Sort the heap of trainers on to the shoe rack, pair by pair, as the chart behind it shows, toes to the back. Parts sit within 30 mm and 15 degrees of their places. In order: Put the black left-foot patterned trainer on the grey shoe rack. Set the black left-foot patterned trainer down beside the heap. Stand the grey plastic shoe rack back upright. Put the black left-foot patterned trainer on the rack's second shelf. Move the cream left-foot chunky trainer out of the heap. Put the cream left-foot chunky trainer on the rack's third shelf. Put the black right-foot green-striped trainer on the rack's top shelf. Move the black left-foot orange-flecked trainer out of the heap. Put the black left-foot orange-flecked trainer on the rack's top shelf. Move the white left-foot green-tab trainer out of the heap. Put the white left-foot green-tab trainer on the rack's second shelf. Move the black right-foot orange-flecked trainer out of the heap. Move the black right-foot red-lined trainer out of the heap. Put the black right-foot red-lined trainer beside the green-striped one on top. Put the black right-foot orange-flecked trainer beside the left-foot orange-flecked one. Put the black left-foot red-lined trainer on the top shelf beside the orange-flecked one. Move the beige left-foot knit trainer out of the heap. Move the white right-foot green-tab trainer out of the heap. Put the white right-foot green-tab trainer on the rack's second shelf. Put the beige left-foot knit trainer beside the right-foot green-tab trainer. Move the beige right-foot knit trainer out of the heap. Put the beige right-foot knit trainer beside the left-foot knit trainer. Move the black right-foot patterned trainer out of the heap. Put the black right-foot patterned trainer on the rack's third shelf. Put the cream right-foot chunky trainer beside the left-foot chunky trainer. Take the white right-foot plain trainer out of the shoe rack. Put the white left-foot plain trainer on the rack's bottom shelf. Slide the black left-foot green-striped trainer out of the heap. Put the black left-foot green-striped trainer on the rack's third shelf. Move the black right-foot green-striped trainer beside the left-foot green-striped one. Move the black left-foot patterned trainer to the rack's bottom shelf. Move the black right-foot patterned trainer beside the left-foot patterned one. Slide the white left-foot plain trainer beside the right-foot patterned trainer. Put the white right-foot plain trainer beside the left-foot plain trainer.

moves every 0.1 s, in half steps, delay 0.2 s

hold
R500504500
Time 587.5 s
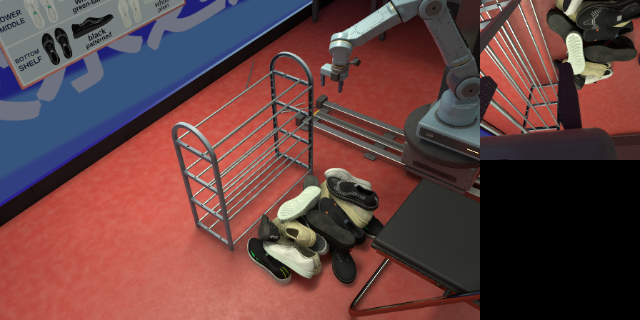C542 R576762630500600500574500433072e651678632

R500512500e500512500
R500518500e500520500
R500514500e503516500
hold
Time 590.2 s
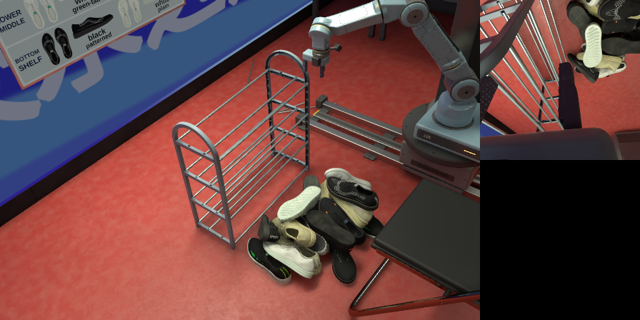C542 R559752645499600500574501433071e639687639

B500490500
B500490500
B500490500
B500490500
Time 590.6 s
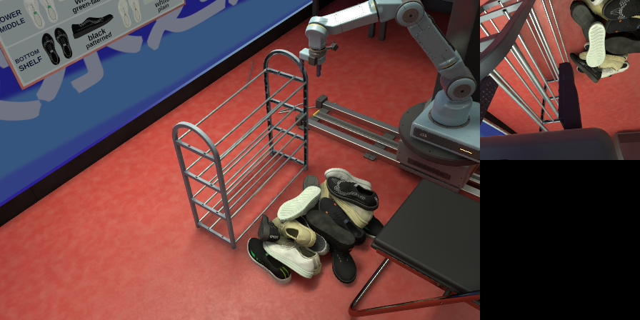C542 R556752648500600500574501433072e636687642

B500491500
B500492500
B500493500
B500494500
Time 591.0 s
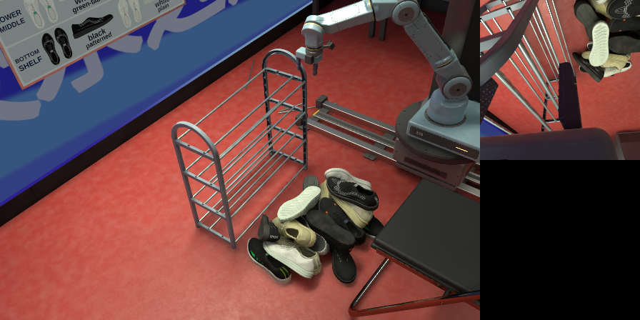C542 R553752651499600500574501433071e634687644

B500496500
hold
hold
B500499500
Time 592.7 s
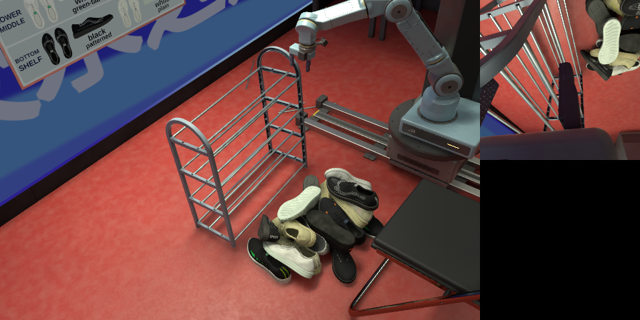C542 R546750656496600502574504433070e628686650

B500489500
B500489500
B500490500
B500490500
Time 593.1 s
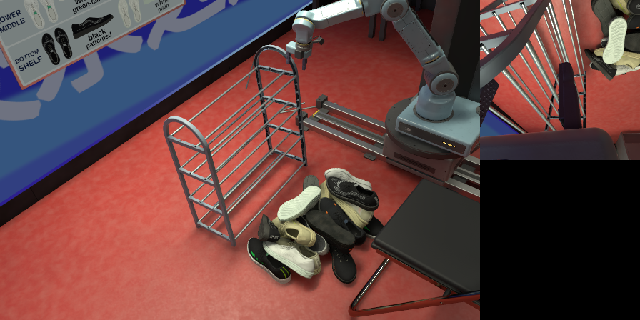C542 R542749660495600504575506434070e624686653

B500489500
B500489500
B500490500
B500491500
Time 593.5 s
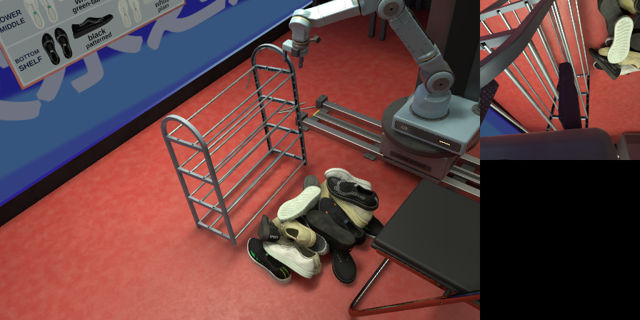C542 R539749662494600504575507434070e622686655

B500492500
B500492500
B500493500
B500493500
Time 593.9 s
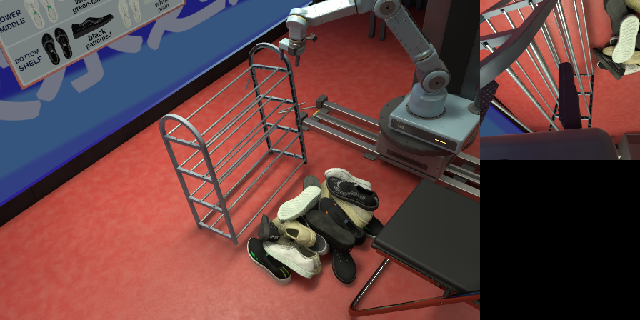C542 R536748666493600505575509434071e619685658

B500494500
B500495500
B500496500
hold
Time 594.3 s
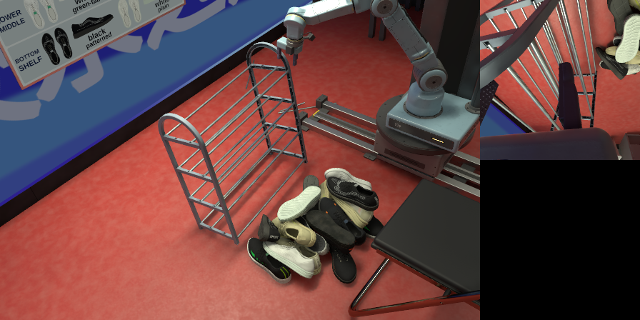C542 R534748667493600506575509434071e617685660

B500498500
hold
hold
B500499500
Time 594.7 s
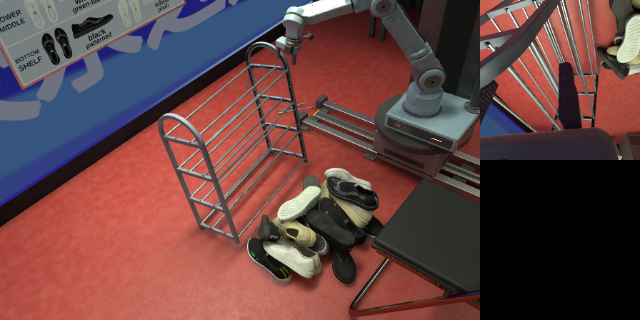C542 R533748668493600506575509434071e617685661

B500497500
B500496500
B500495500
B500494500
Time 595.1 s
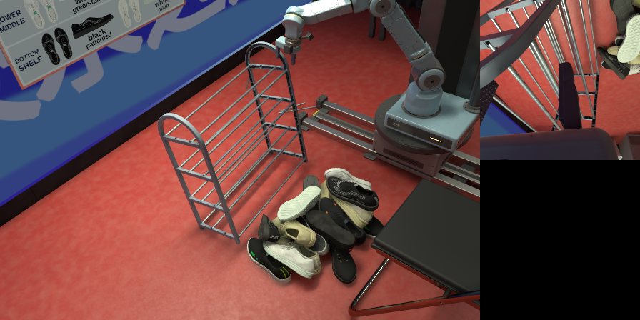C542 R532748669492600506575510434071e616685661

B500493500
B500492500
B500491500
B500490500
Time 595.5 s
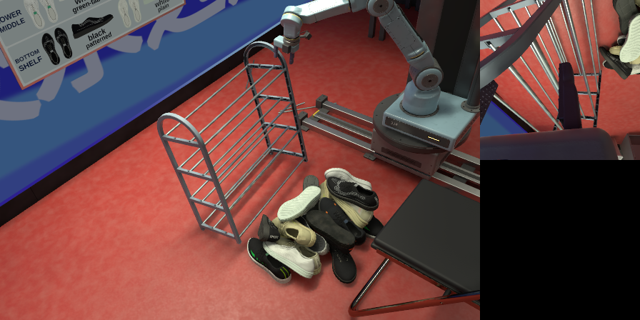C542 R530747671492599506575510434071e614685663

B500490500
B500490500
B500490500
B500489500
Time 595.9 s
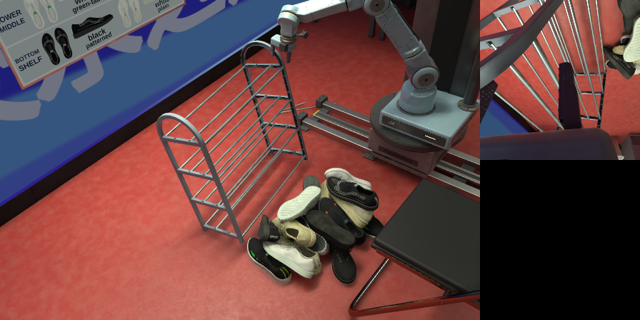C542 R527747673492599507575511435072e611685666

B500489500
B500490500
B500490500
B500490500
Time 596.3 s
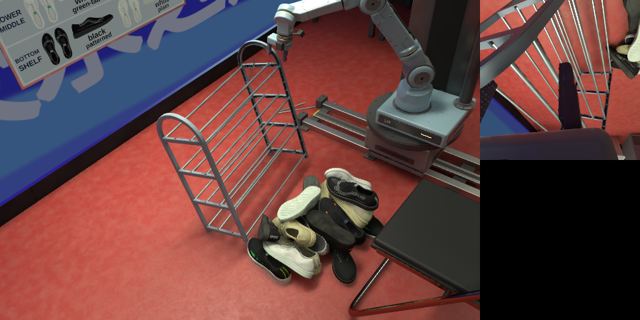C542 R523747676491599507575511435072e608685668

B500491500
B500492500
B500493500
B500493500
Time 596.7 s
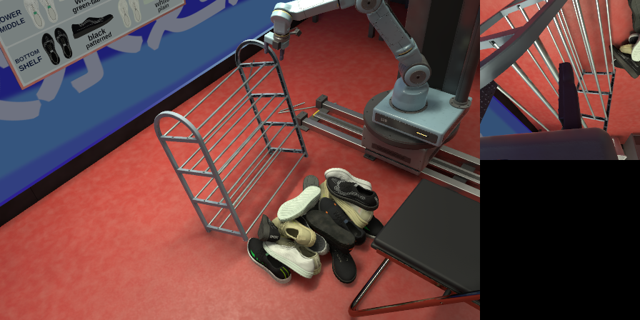C542 R520747679491599507575511435072e605685672

B500494500
B500495500
B500497500
B500498500
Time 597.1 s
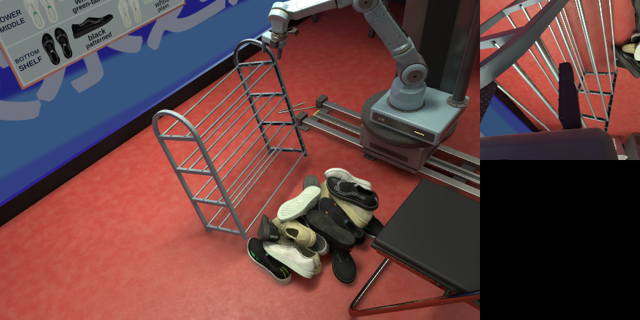C542 R518747681491599507575511435072e603685673

hold
hold
B500499500
B500497500
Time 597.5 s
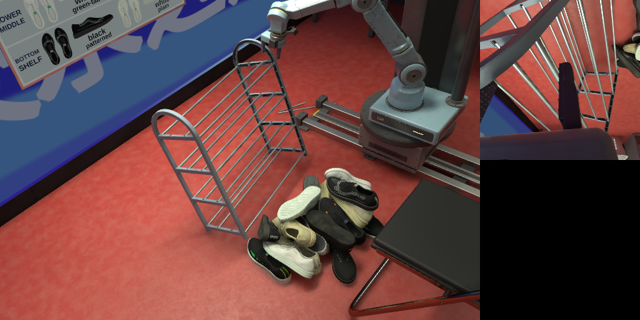C542 R517747682491599507575511435072e602685674

B500495500
B500494500
B500493500
B500492500
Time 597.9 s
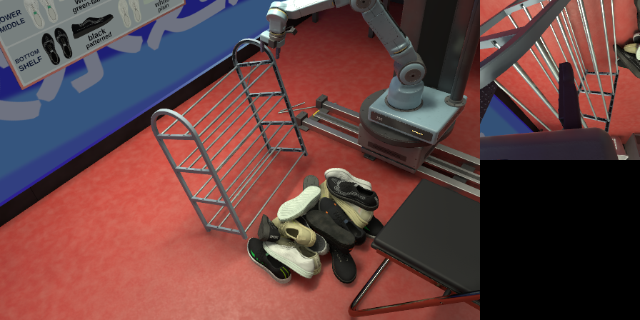C542 R516747683491599506575511435072e601685675

B500492500
B500491500
B500490501
B500489501
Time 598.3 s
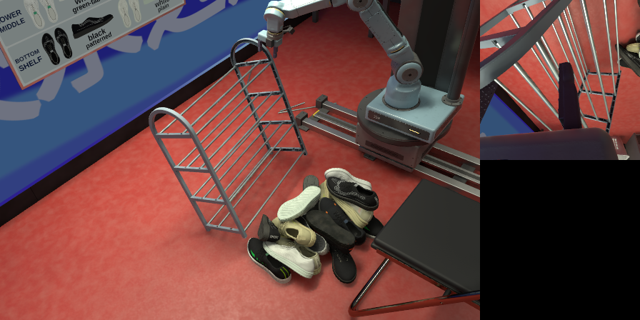C542 R513747685491599506575511434072e598685677

B500490500
B500490500
B499490500
B499490500
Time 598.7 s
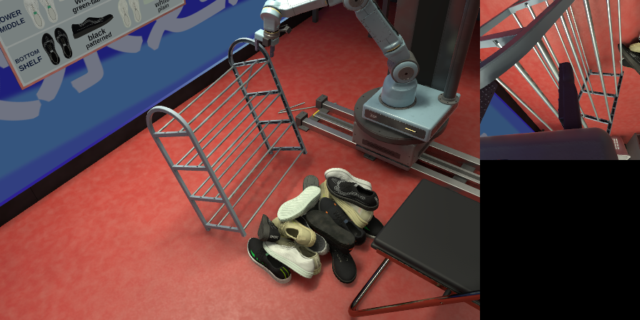C542 R510747688491599506575511435072e595685680

B501490500
B501491500
B499492500
B499493500
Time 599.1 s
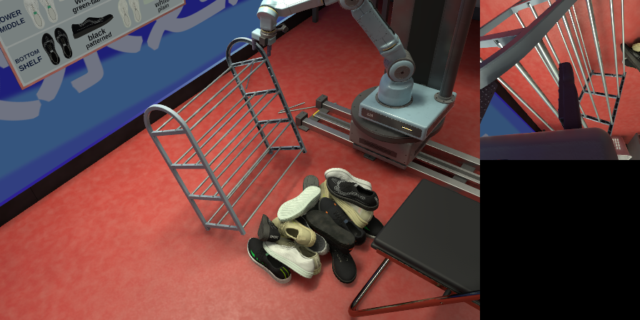C542 R507747691492599506575510435072e591685683

B500494500
B500495500
B500497500
B500498500
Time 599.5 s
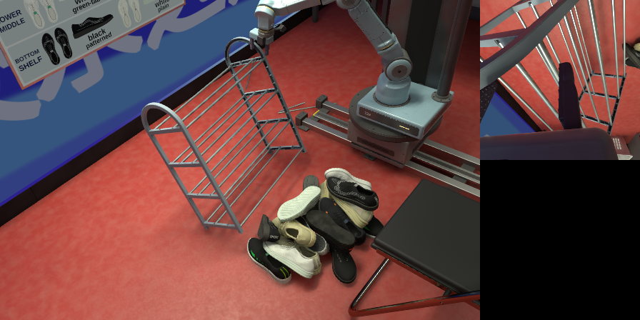C542 R505748693492600506575510434072e589685685

hold
B500499500
B500497500
B500494500
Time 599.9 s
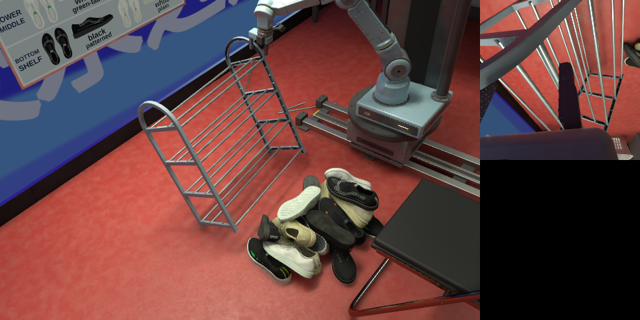C542 R505748694492600505575510434072e589685686

B500492500
B500491500
B500490500
B500490500
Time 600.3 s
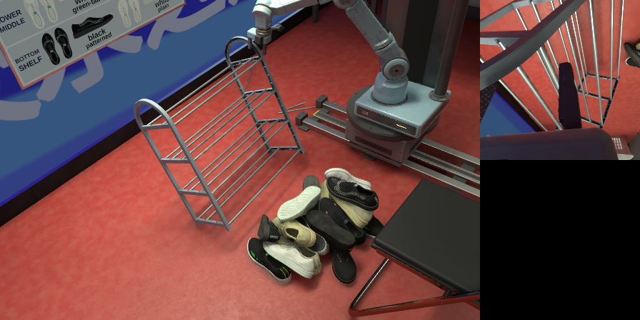C542 R502748696492600505575509434072e587685688

B500491500
B500493500
B500494500
B500495500
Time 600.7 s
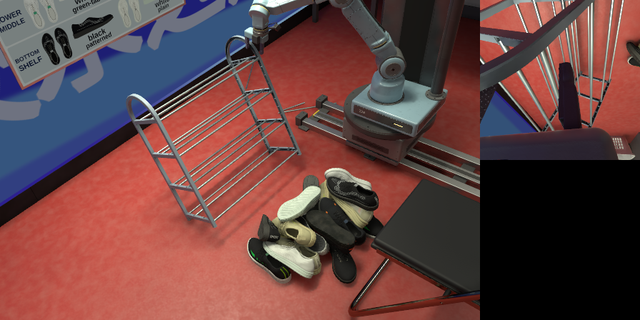C542 R499748698493600505575508434072e583686691

hold
hold
hold
hold
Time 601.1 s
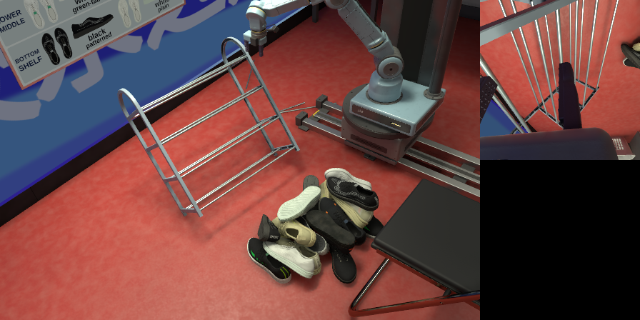C542 R500752699499600501574501433072e580687693

R500500500500500500500
hold
hold
hold
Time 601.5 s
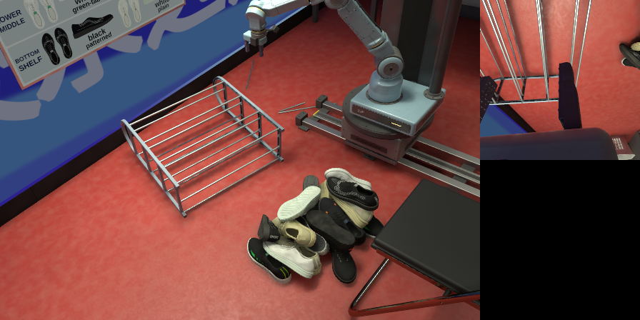C542 R500752699499600500574501433072e580687693

hold
hold
hold
R520514491506496500500
R541530479511492500500
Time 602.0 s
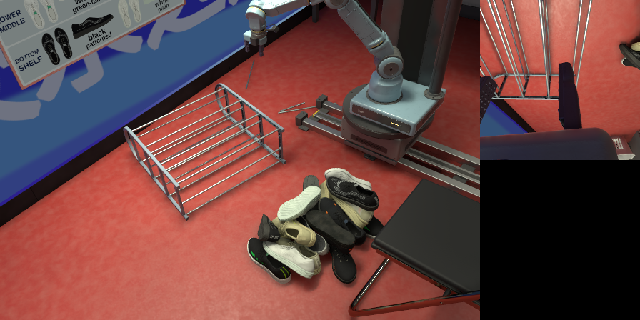C542 R500752699499600500574501433072e580687693

R562544463517486500500
R576556449523482500500
R583560439525478500500
R583562433527476499500
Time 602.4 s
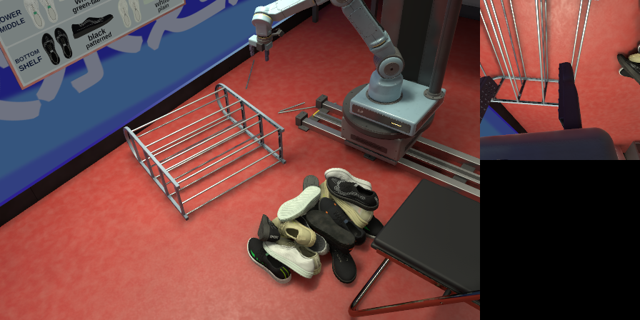C542 R507758694499600508578506438072e586683689

R580560431528476500500
R579560429528476500500
R578558428528476500500
R578558425530476499500
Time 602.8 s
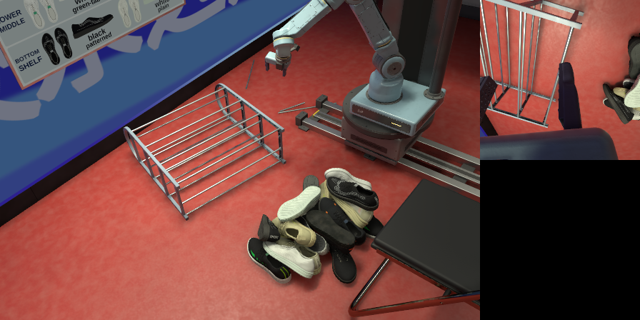C542 R525771680496596527587516454072e595678679

R575558422531476500500
R573558421531476500500
R572558419530476499500
R569556419530476499500
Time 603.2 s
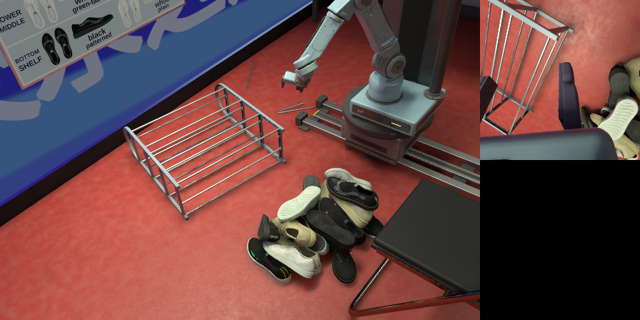C542 R543785662488587549594525478072e598681660

R568554418531474500500
R568554415531474500500e505556395
R568554415531476500500
R565556415530476499500
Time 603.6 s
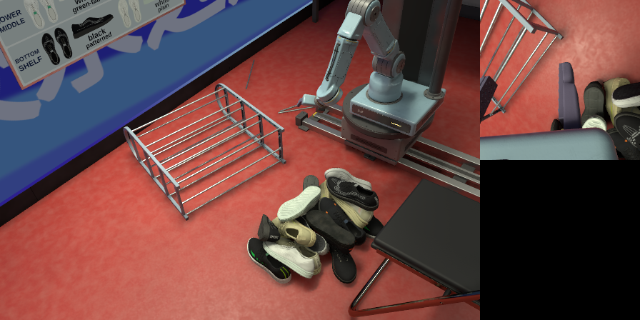C542 R559797644478573564596527503072e599691638

R565556412530474499500
R565554412531474500500
R565554412531474500500
R563554411530474499500
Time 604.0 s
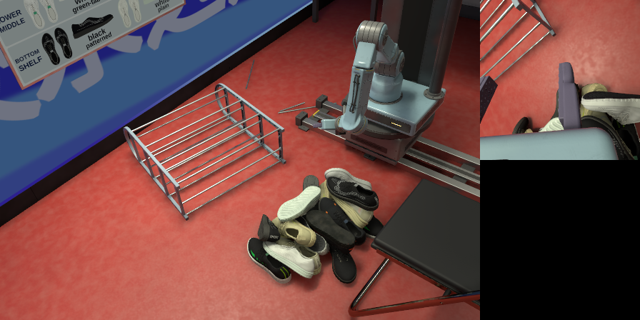C542 R573809625465558574594523526072e606707615

R562554412530476499500
R562556409531476500500
R562556409530476501500
R562554409528476500500
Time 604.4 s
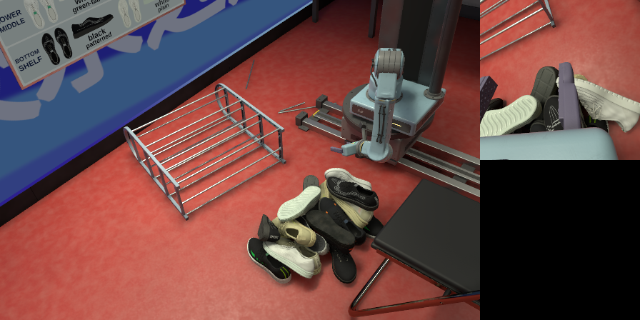C542 R587821605451540577587514548072e621729597

R562556409528474500500
R562558409528474500500
R561556411528476500500
R555554416525480500500
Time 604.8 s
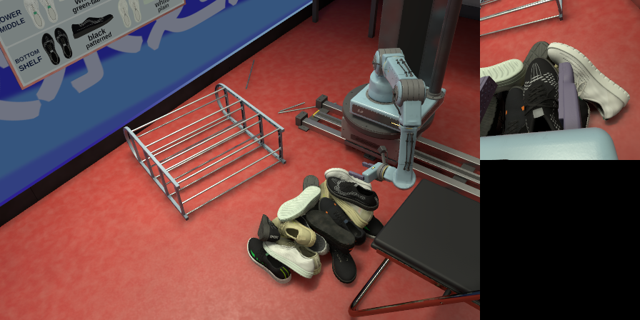C542 R600833585437524574576502565072e641754588

R547546431520484500500
R532534450514488500500
R516516473507492499500
hold
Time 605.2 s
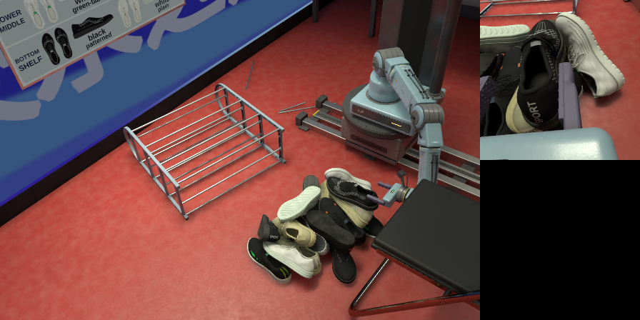C542 R612843569427512567567490574072e655777588

hold
R497500500
R496502501
R484514513497500503500
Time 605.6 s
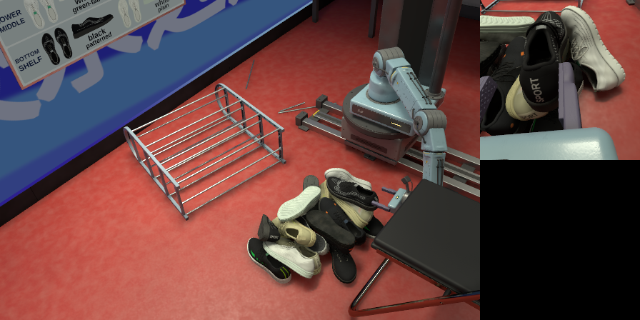C542 R613845567425511566565488575072e656779588

R473528527493500504500e470498496
R468532533
R468530533
R472526528499502501500
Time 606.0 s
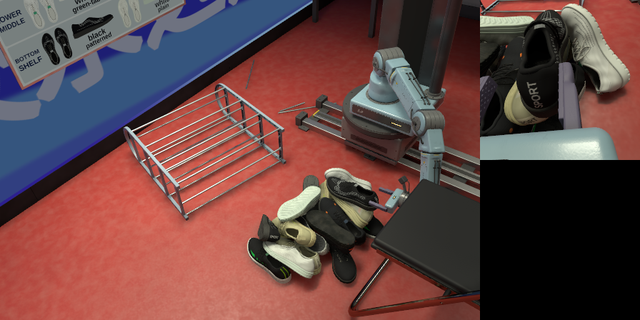C542 R609849571425511565565491576072e651779587

R475522523
R476520521
R479518518500498500491
R484512507
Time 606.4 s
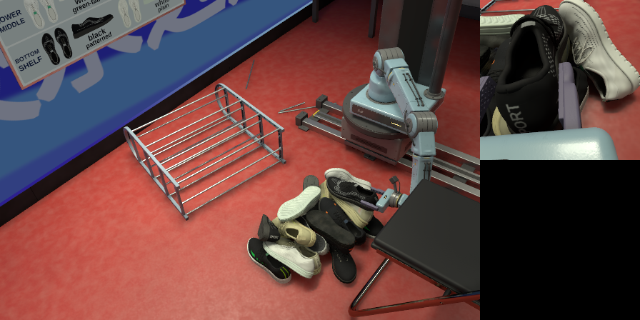C542 R604853576426511566566492575072e648780587

R489504497500500500477
R492502494
R492500494
hold
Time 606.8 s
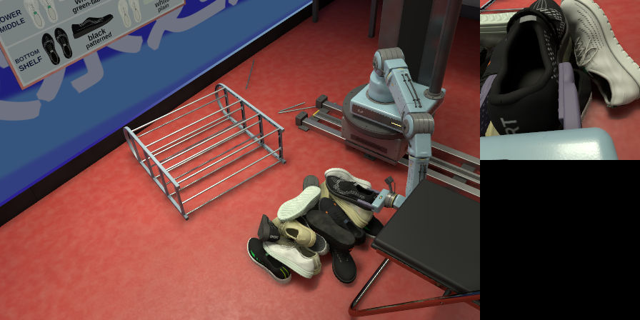C542 R600856578425511566565492576061e645782587

R499500499
hold
R500500500500500500490
R500500500500500500490
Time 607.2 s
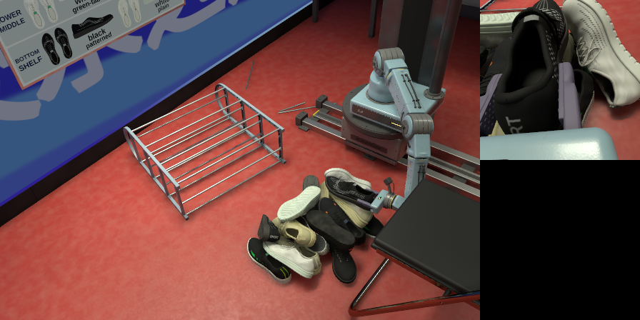C542 R599856577425511566565492575056e645782587

R500490500
R501472499
R503450497501500501500
R503438497504500504500
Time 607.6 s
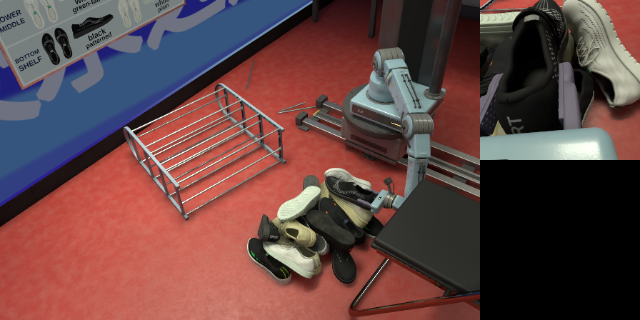C542 R599856577425511566565492576055e645781587

R503436497503500506500
R503444497501500504500
R503460497503500503500
R501482499
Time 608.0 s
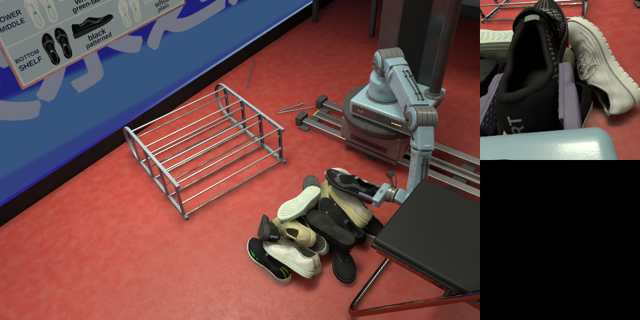C542 R600842577425509566565492575055e647768587

hold
hold
R482498513500502503500e477492500
R456494527500504503500e456484499
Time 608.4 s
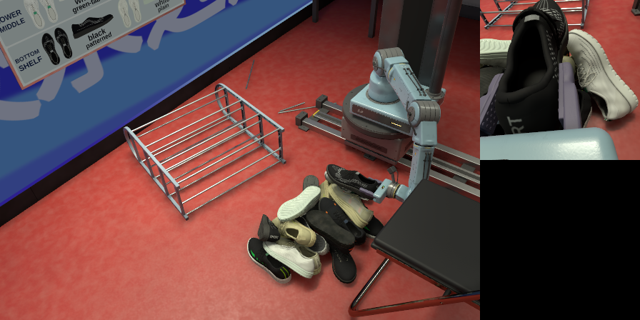C542 R600839576425508566565492575055e648766587

R429490543500508500500e441474500
R414490552500512500500
R400490561500512500500
R398488562500512500500
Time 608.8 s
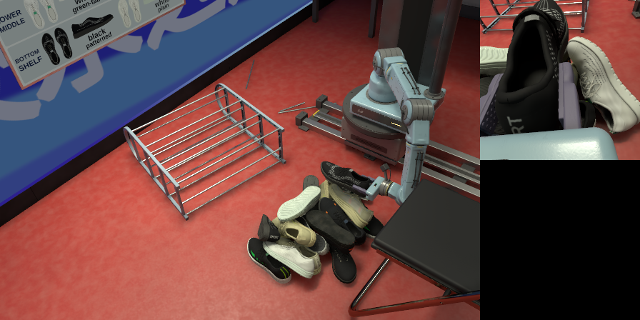C542 R589837583428508569568492573055e636762587

R398486562500512500500
R395488562501512501500
R395488562501512501500e417488521
R398488562501512499500
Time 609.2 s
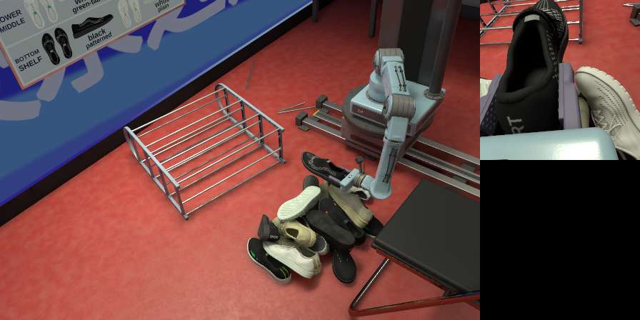C542 R567835596434509575575492566055e619758589

R401488560500512500500
R407490557500510500500
R424490545500508500500
R446492531501506501500
